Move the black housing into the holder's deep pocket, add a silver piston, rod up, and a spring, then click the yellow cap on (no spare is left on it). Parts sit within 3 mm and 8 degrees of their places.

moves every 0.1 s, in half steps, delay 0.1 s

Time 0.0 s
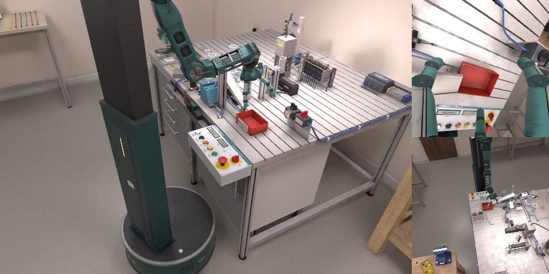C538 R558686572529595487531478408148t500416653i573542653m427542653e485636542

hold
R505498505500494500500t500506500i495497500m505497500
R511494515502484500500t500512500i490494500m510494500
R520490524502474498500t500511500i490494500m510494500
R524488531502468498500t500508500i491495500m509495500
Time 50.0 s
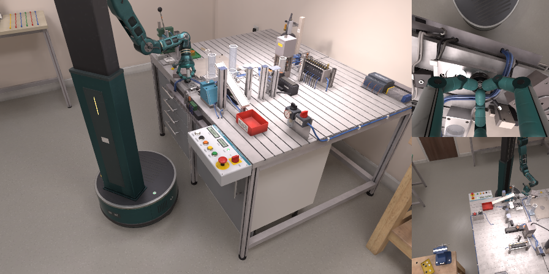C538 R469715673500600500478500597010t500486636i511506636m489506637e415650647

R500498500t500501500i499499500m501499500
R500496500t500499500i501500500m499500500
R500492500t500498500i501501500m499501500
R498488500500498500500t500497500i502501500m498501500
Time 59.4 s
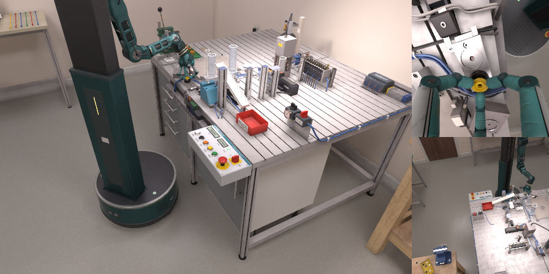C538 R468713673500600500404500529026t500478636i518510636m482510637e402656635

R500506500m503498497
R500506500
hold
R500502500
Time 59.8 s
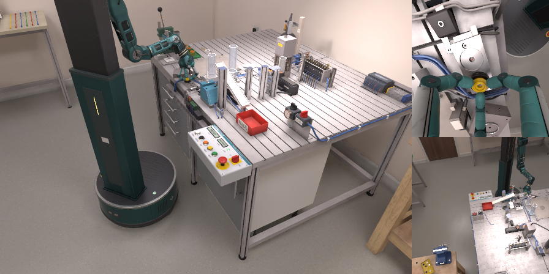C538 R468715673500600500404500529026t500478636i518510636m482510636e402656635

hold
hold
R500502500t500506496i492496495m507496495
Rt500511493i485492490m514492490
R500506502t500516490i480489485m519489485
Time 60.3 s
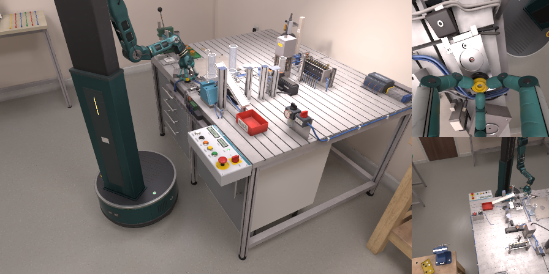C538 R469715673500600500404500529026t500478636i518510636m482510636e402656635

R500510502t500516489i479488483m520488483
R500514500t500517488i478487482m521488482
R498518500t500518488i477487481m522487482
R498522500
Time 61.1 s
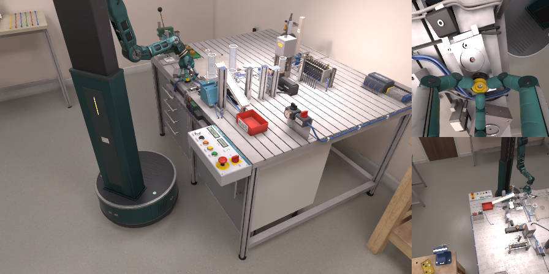C538 R469715673501600500404501529026t500478636i518511636m482510636e402655636

R498504500
R498498500
R498494500
R498492500
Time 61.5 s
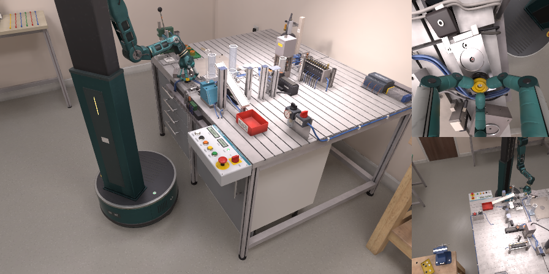C538 R469715673500600500404500529026t500478636i518510636m482510636e402656635

R500492500
Ri477487480m523487481
hold
R500500500
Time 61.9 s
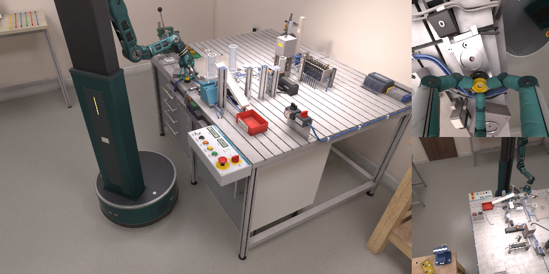C538 R469714673500600500404500529026t500478636i518510636m482510636e402656635

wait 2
R500502500
R500506500
R500508500
R500506500
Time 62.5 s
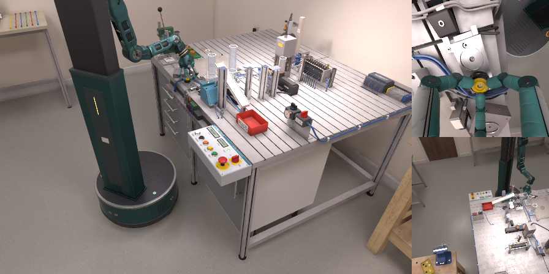C538 R469714673500600500404500529026t500478636i518510636m482510636e402655635

R500504500
hold
hold
R500500500t500510494i487492491m513493491
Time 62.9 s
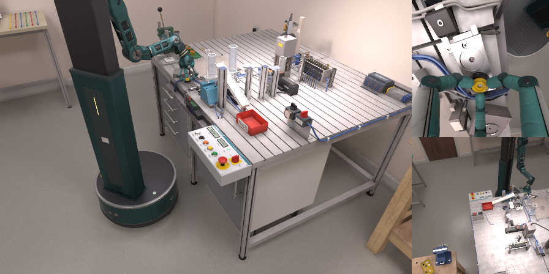C538 R469715673500600500404500529026t500478636i518510636m482510636e402655635

R500494500t500499500i499500500m501500500
R500488500i501500500m499500500
R498480500502502498500t500498500i502501500m498501500
R496472497503506495500t500497500i503501500
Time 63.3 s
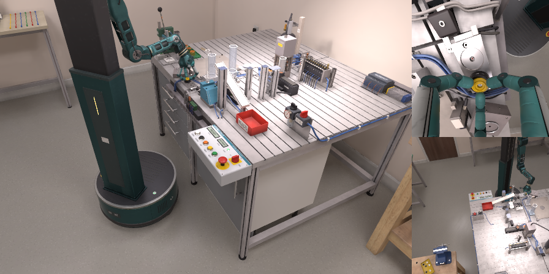C538 R469713673500600500404500530026t500477636i518511637m482510636e402656635

R495462497506510493500t500494500i506503500m494504500
R491454496509516487500t500490502i510506502m490506502
R487450493514524482500t500489507i513508509m486508509
R485454493516528481500t500486515i515509516m485509516
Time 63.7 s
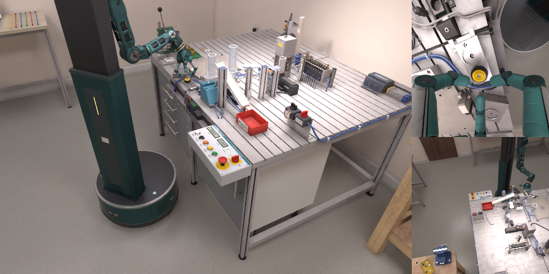C538 R467705672508600505408505539045t500468638i526515638m474515638e399656633

R487460493516528481500t500487513i513507512m487508512
R487466493518526481500t500491507
R487470493520526482500
R487474491520526484500
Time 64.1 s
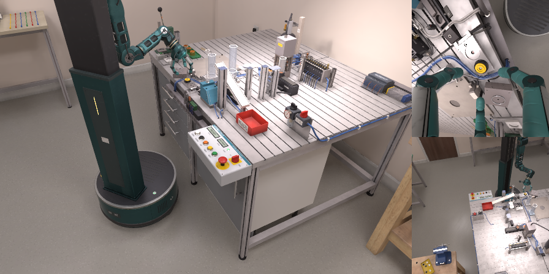C538 R465696671524596515419511558077t500454653i541524652m459524652e392657627

R487476493520526484500t500498500
R489480494519522487500
R491484494516516491500
R495492497509508494500
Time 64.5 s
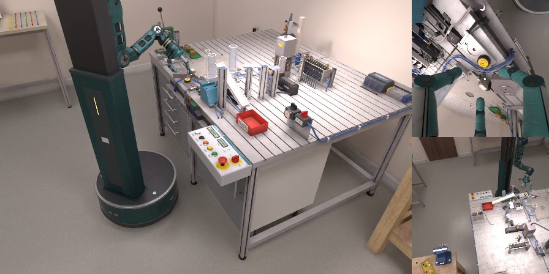C538 R463691670538590523432510572079t500452652i541524652m459524652e387657622

hold
hold
hold
hold
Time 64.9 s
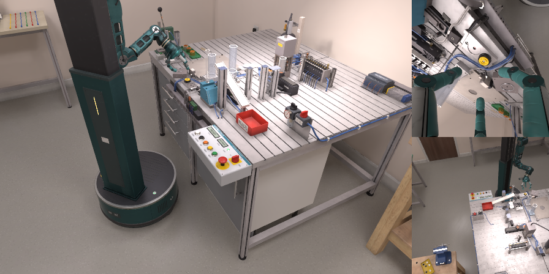C538 R462690670540588525434509574079t500452653i541524652m459524652e385657620

hold
hold
hold
hold
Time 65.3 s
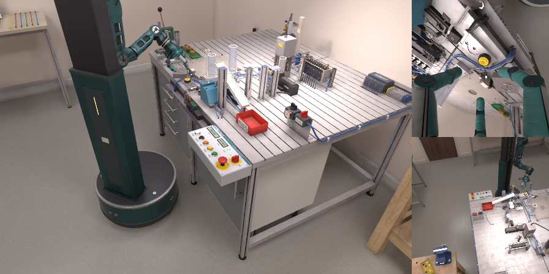C538 R462690670540588525433509574079t500452653i541524652m459524652e385657620

hold
hold
hold
hold
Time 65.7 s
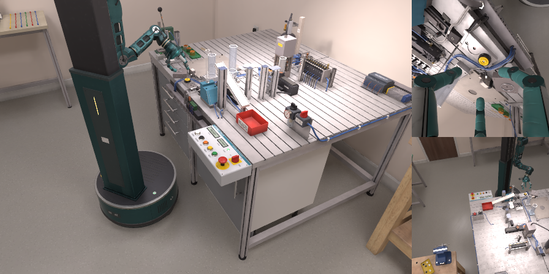C538 R462690670540588525433509574079t500452653i541524652m459524652e385657620

done
